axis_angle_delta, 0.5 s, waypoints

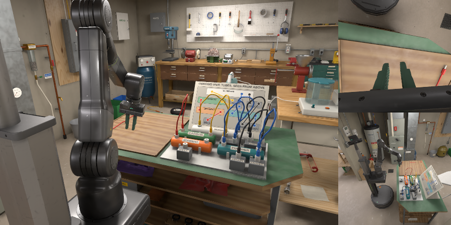R 437 115 1011, -2 19 -98, -27 94 19, 21. Base. Camera -433 -467 1445, 86 37 -33, 39 -92 -2

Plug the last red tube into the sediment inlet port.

position: 5.7 16.9 -3.9; rotation: -0.29 0.92 -0.27 33.6
base: 0.0 0.0 0.0
